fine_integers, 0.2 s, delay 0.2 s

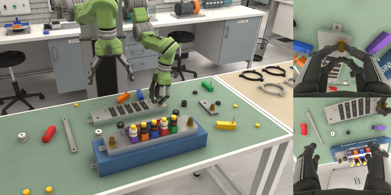R 606 9 269, 0 0 -100, 0 100 0, 126, tips 18 -74 147, 18 74 147, -18 74 147, -18 -74 147. L 463 218 58, 8 -20 -98, 93 36 1, 13, tips 18 13 146, 18 -16 146, -18 -5 146, -18 5 146. Base. Camera 1433 -18 680, -84 16 -52, 19 98 0
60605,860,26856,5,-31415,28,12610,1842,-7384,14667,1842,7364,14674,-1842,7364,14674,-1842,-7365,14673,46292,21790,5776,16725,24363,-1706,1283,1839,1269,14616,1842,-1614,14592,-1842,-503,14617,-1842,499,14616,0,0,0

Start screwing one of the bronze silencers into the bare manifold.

60605,866,26859,6,-31408,44,12610,1842,-7381,14668,1842,7362,14674,-1842,7362,14674,-1842,-7362,14674,45069,21658,5586,24148,17838,-2561,0,1842,-294,13917,1842,747,13450,-1842,1975,13218,-1842,-1976,13218,-5,-10,2
